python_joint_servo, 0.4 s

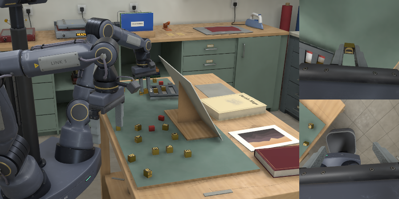R joints -16 13 11 77 -20 99 25, 415 -160 1127, 0 0 -100, 0 -100 0, 110. L joints 28 5 -53 89 3 66 -122, 145 625 961, 5 4 -100, -65 -76 -6, 23. Torso joints 435. Base. Camera 930 -982 1587, -40 84 -36, 90 43 0
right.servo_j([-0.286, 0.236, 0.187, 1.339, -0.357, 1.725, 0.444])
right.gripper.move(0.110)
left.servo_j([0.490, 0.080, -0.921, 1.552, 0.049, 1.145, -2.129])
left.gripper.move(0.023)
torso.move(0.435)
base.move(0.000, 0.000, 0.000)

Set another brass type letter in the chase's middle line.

right.servo_j([-0.286, 0.237, 0.187, 1.336, -0.358, 1.729, 0.444])
left.servo_j([0.979, 0.487, -0.785, 0.988, 0.434, 1.382, -2.557])
left.gripper.move(0.000)
